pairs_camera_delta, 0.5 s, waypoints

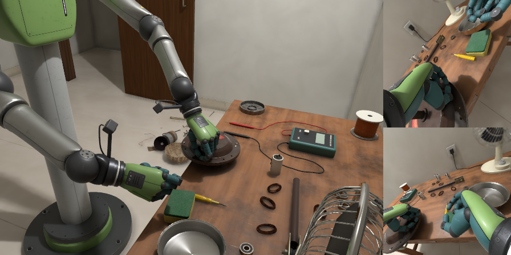R -49 122 784, 52 11 84, 80 29 -53, 5, tips 18 33 107, 18 61 108, 6 44 74, -10 40 66, -22 39 59. L 32 97 938, 5 90 44, -61 -32 73, 0, tips 18 -35 106, 19 -55 109, 7 -44 66, -10 -41 59, -22 -41 54. Camera 1318, 1 -87 -50

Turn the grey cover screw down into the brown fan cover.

R: position x=+0 y=+0 z=+0 grip=+1 thumb thumb_x=+0 thumb_y=-1 thumb_z=+0 index index_x=+0 index_y=+0 index_z=+0 middle middle_x=+0 middle_y=+0 middle_z=+0 ring ring_x=+0 ring_y=+0 ring_z=+0 little little_x=+0 little_y=+0 little_z=+0 | L: position x=-1 y=+0 z=+2 rotation rx=+0.5 ry=-30.9 rz=-17.4 grip=+1 thumb thumb_x=+0 thumb_y=-3 thumb_z=+0 index index_x=-1 index_y=-1 index_z=-1 middle middle_x=-1 middle_y=+1 middle_z=+8 ring ring_x=+0 ring_y=+1 ring_z=+7 little little_x=+1 little_y=+2 little_z=+6
